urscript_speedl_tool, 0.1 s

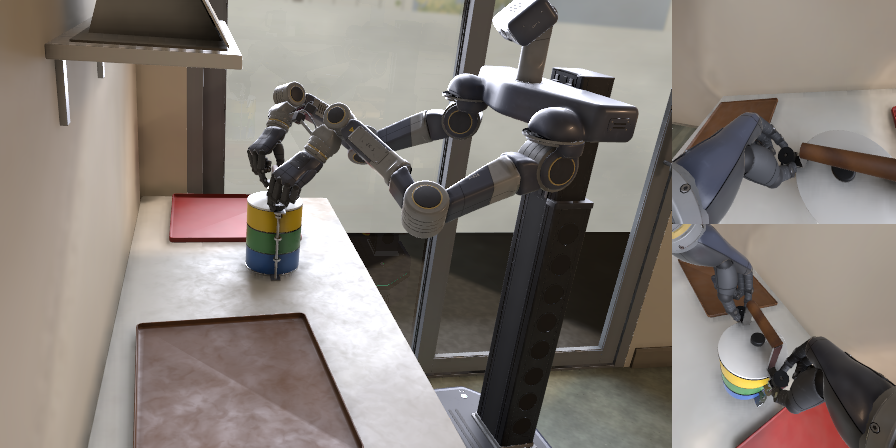R -121 510 1527, 19 97 -17, -66 0 -75, 12, tips 15 29 124, 15 67 125, 7 43 73, -10 40 65, -21 39 59. L -88 509 1362, -19 97 17, 66 0 75, 12, tips 16 -29 125, 15 -67 126, 6 -43 74, -10 -40 66, -21 -39 59. Base. Camera 706, 3 37 93, 100 -9 0

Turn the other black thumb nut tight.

speedl(in_tool([-0.005, 0.003, 0.005, -0.05, 0.00, 0.34]), a=5) # right
rq_move(255) # right
set_thumb([-0.010, -0.016, 0.005]) # right
set_index([-0.010, 0.008, 0.006]) # right
set_middle([0.001, -0.001, -0.011]) # right
set_ring([0.000, 0.000, 0.000]) # right
set_little([0.008, 0.000, -0.015]) # right
speedl(in_tool([-0.002, 0.003, 0.009, -0.09, -0.01, 0.33]), a=5) # left
rq_move(255) # left
set_thumb([0.003, -0.021, -0.002]) # left
set_index([0.002, 0.028, -0.011]) # left
set_middle([0.000, 0.000, 0.000]) # left
set_ring([0.000, 0.000, 0.000]) # left
set_little([0.000, 0.000, 0.000]) # left
set_base([0.000, 0.000, 0.00])
